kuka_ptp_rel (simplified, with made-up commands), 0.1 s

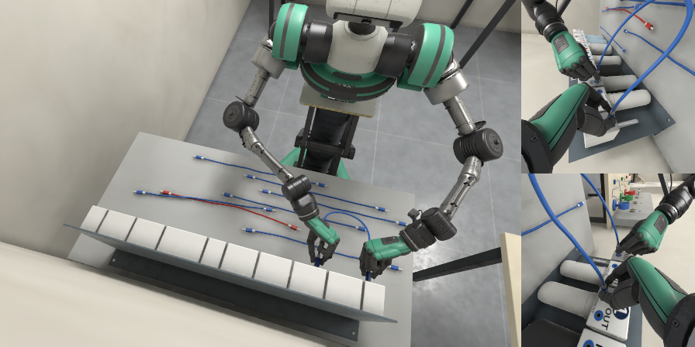R joints 60 21 -57 85 49 -43 -57, 637 35 205, 78 2 -63, -1 100 1, 2, tips 17 34 124, 17 57 126, 7 45 63, -10 43 56, -22 42 51. L joints 55 47 -47 88 83 -48 -82, 634 177 204, 71 0 -70, 0 100 0, 2, tips 16 -35 124, 16 -59 126, 7 -45 63, -11 -43 56, -22 -42 51. Torso joints 302. Base. Camera 811 -65 1022, -43 -14 -89, -27 96 -2

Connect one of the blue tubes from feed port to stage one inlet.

R: PTP_REL {A1 0.07, A2 -0.14, A3 -0.03, A4 -0.37, A5 0.16, A6 0.13, A7 -0.23}
R: GRIP(0.0)
R: SET_thumb({thumb_x -1.4, thumb_y 1.6, thumb_z -0.1})
R: SET_index({index_x -0.4, index_y -2.5, index_z -0.7})
L: PTP_REL {A1 0.02, A2 -0.06, A3 0.00, A4 -0.10, A5 0.02, A6 -0.02, A7 -0.06}
L: GRIP(0.0)
L: SET_thumb({thumb_x 1.4, thumb_y -3.2, thumb_z -1.0})
L: SET_index({index_x 0.7, index_y 1.7, index_z -0.9})
